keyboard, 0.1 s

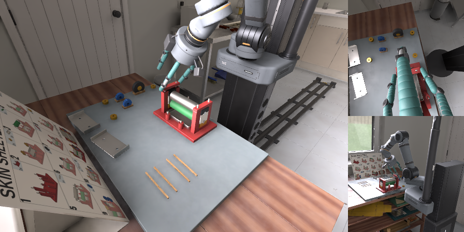R -15 310 648, -38 83 41, 35 -28 89, 93. Base. Camera 467, 2 60 80, 100 -3 0

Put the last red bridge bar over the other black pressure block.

> f2 x12
